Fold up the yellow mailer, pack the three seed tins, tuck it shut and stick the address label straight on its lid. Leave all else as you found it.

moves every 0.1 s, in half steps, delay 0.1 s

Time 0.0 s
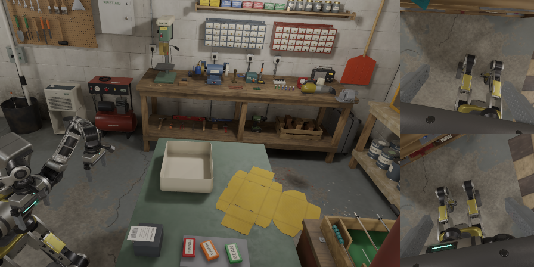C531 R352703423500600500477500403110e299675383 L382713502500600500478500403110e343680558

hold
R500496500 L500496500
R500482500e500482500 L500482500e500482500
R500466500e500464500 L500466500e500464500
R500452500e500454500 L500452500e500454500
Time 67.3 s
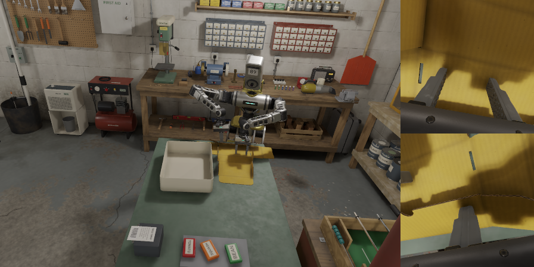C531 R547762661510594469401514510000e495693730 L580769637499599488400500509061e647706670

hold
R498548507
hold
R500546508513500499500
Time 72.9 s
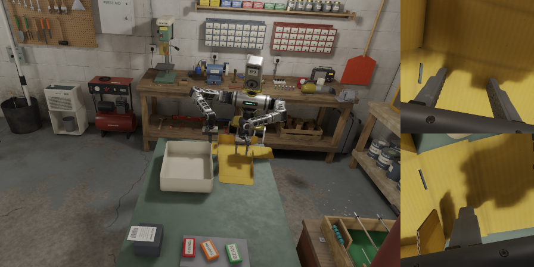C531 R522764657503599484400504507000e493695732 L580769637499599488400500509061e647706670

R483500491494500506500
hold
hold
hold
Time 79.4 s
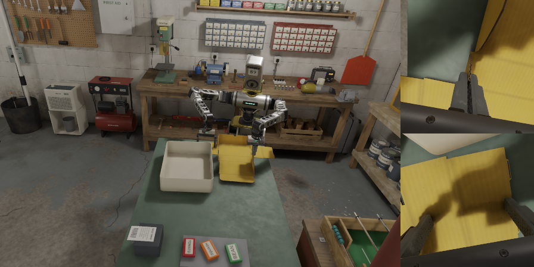C531 R519769655499598478400500507110e493697732 L597755619500600493400500507003e653702670

L499492534486500500500e551470504
R499534501 L498494535484502501500
L498498538486502503500
L497504540486502503500
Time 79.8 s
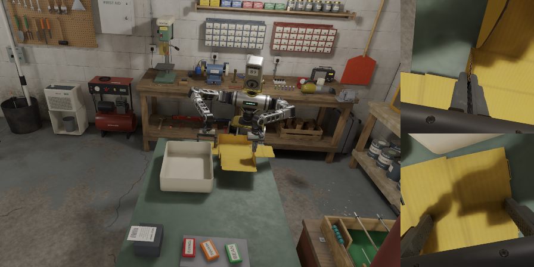C531 R519769655499598478400500505109e493697732 L598753625499598480400501507003e663697670

L497506540486502503500
L495510538486502503500
L495516538486502503500
L495522535486502503500
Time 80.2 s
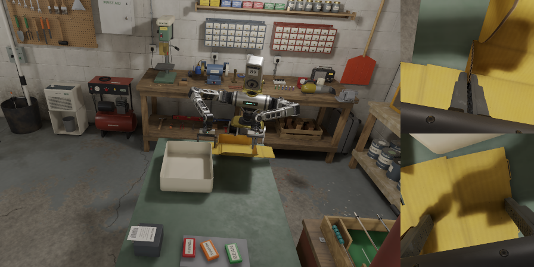C531 R519769655499598478400500505109e493697732 L599753632498595467400500507004e668694671

L497526531487502501500
L497530528487502501500
L497532525490502501500
L497532520494502500500
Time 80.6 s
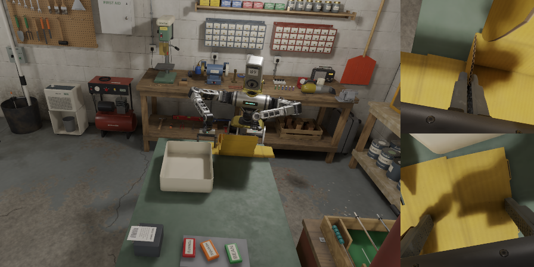C531 R519769655499598478400500505109e493697732 L599756638497590457400500507004e670693672

L496530513
L496532504
L496536499
L496540493
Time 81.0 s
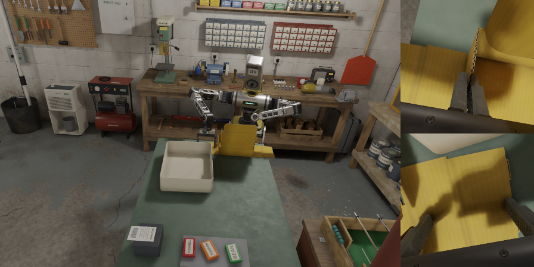C531 R519768655499597478400500505109e493697732 L599760642498589454400501506004e670694671

L496542490
L496540490501502501500
L496540493
L496536493
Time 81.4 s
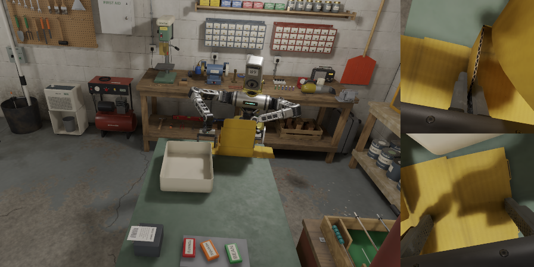C531 R519768655499597478400500507109e493697731 L599767641497589454400500507003e669697670

L496534493e494510497
L496534493
hold
hold
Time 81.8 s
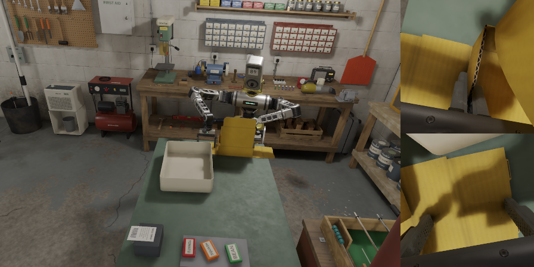C531 R519768655498597477400500507109e493697731 L599768641497589454400500507003e669697670

R499504501506502500494e503492500 L496534493503502500497
R493480501503502500500e501484507
R459472495494500500494e488492525
R421482493489500500500e474510542 L499534493503502500504
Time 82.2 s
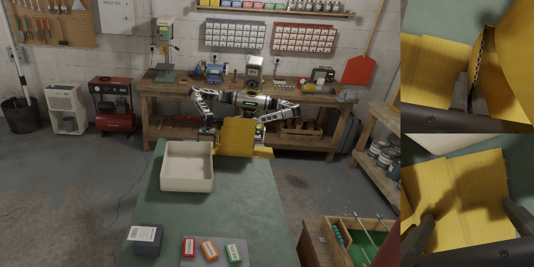C531 R518766656498597478400500507097e493696732 L599768641497588454400500507003e669697671

R398496493489500500494e467532546
R398502493487500501500
R407510493486502503494
R424520493484502501500
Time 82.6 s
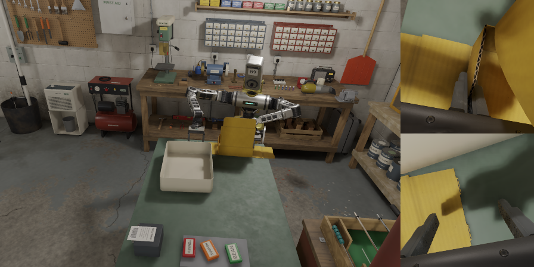C531 R495764655497594467400500507085e486702743 L599768641497588454400500507003e669697670

R453530495490500501494
R482532495
R497524497500500500494
hold
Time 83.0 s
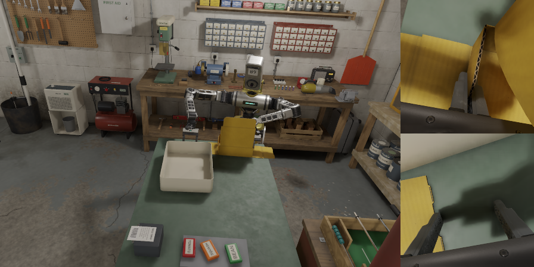C531 R489769655497593462400500507073e485705746 L599768641497588454400500507003e669697670

R497510497500500500494
R500510497
R507508496503500500495
R516508496
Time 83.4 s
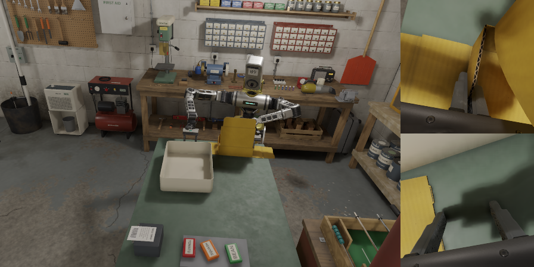C531 R490769655497592462400500507062e485705746 L599768641497588454400500507003e669697670

R523506495
R527506493
R520504495
R517500495
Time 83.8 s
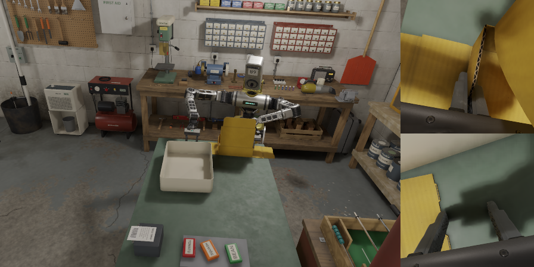C531 R492769655496593463400499508060e485704745 L599768641497588454400500507003e669697670

R516494493
R516486493
R516478493499498493500
R516474493499498487500
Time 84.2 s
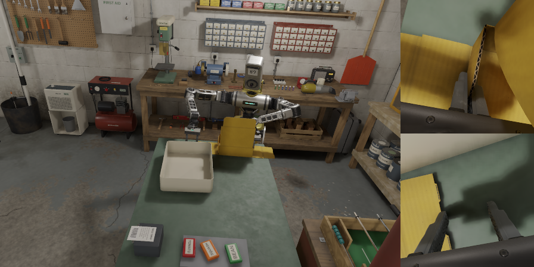C531 R492767655496593463400499508060e485704745 L599768641497588454400500507003e669697670

R518476493500498483500
R521478493500500480500
R527478493499500476500
R531482492499500473500
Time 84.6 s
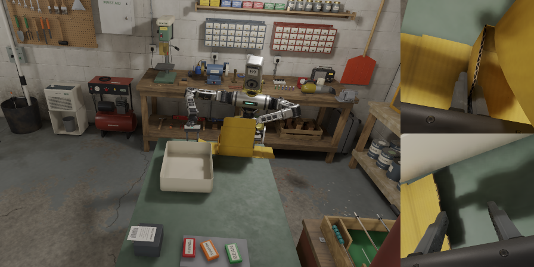C531 R494761655506592462401509508061e485704746 L599768641497588454400500507003e669697670

R534488492499498473500
R534492492498498475500
R535498493500500477500
R537500492500500480500
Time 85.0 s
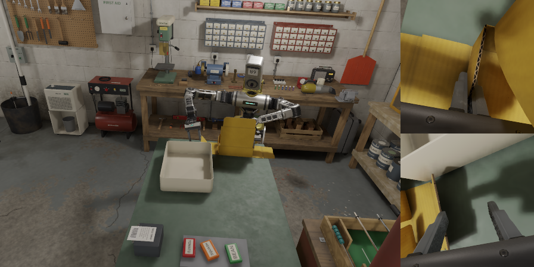C531 R500756654522589460404527507061e484705748 L599768641497588454400500507003e669697670

R537506492e503494494
R537510492501500496500
R538512491
R537512492
